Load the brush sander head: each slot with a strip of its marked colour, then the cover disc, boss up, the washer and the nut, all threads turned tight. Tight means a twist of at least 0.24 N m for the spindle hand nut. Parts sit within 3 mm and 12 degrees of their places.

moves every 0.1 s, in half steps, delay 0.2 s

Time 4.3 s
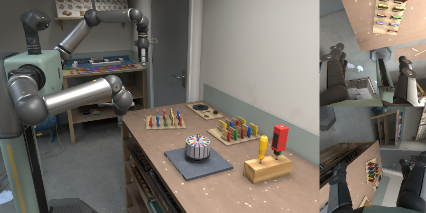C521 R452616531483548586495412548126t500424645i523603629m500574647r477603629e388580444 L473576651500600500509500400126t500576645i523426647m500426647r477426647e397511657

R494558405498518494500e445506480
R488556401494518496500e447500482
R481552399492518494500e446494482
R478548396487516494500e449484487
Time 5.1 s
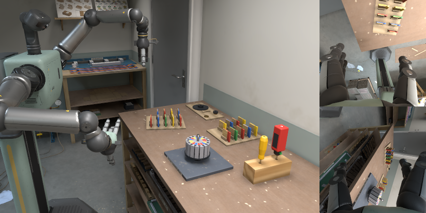C521 R447640486509557582500418557126t500424645i523603629m500574647r477603629e364576436 L473576651500600500509500400126t500576645i523426647m500426647r477426647e397511657

R464516405475506496500e474452498
R465510408475502496500e486450503
R466502410473500496500e489450504
R470496415473498496500e496454506
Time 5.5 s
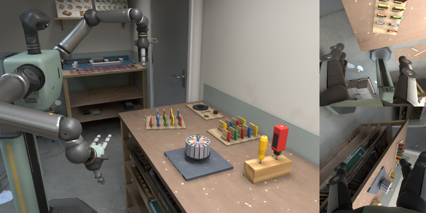C521 R440645464515569571500428570126t500424645i523603629m500574647r477603629e358566435 L473576651500600500509500400126t500576645i523426647m500426647r477426647e397511657

R472492423474494498500e504456507
R477488430474492498500e509452509
R481484437474490498500e515452512
R486480446477488499500e517454513
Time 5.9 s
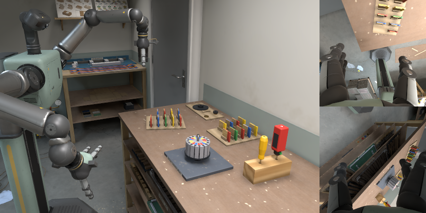C521 R435644447514580559497441581126t500424645i523603629m500574647r477603629e358555437 L473576651500600500509500400126t500576645i523426647m500426647r477426647e397511657

R490480451477488499500e527456516
R496480457477486501500e529460518
R501478464479484501500
R504480469479484501500
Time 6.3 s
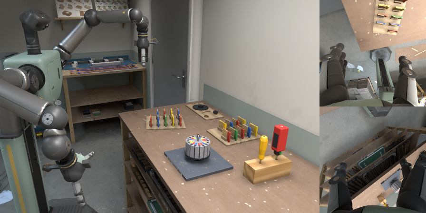C521 R433640434510590543488458590126t500424645i523603629m500574647r477603629e362546440 L473576651500600500509500400126t500576645i523426647m500426647r477426647e397511657

R506482475482484502500
R508482480484482501500
R512484485486482503500
R514488491486484503500
